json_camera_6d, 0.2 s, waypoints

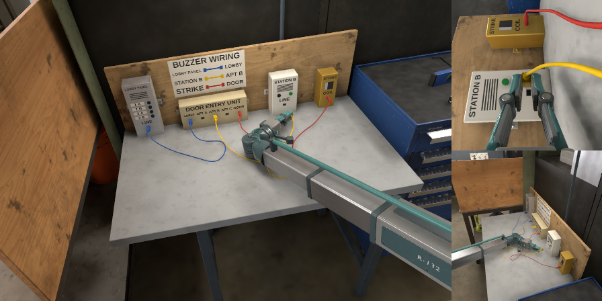R 252 -139 1312, 68 -52 52, 9 75 65, 12. Base. Camera 824, -9 -75 -65
{"arm": {"position": [0.252, -0.139, 1.312], "rotation": [0.729, 0.395, -0.559, 0.090, 0.755, 0.650], "gripper": 0.012}, "base": [0.000, 0.000, 0.000]}

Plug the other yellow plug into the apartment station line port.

{"arm": {"position": [0.249, -0.146, 1.323], "rotation": [0.726, 0.397, -0.561, 0.090, 0.755, 0.649], "gripper": 0.000}, "base": [0.000, 0.000, 0.000]}
